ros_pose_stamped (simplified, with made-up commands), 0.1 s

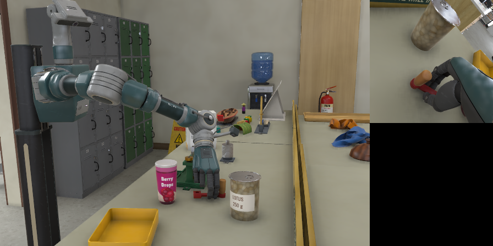R 627 -355 14, 0 -1 -100, 14 -99 1, 10, tips 15 33 124, 24 58 126, 7 58 125, -10 43 56, -22 42 51. Camera 632 -1359 414, -8 98 -18, 100 8 -2
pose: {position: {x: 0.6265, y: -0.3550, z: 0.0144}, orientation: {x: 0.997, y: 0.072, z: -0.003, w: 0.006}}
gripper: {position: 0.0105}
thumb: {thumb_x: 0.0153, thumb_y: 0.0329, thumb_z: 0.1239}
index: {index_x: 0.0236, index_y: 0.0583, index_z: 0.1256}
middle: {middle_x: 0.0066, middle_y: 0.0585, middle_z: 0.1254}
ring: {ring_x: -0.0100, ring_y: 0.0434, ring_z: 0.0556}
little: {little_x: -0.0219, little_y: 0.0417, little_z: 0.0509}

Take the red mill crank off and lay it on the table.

pose: {position: {x: 0.6267, y: -0.3549, z: 0.0208}, orientation: {x: 0.997, y: 0.072, z: -0.002, w: 0.006}}
gripper: {position: 0.0121}
thumb: {thumb_x: 0.0153, thumb_y: 0.0314, thumb_z: 0.1239}
index: {index_x: 0.0228, index_y: 0.0591, index_z: 0.1255}
middle: {middle_x: 0.0071, middle_y: 0.0591, middle_z: 0.1251}
ring: {ring_x: -0.0102, ring_y: 0.0437, ring_z: 0.0553}
little: {little_x: -0.0215, little_y: 0.0417, little_z: 0.0510}
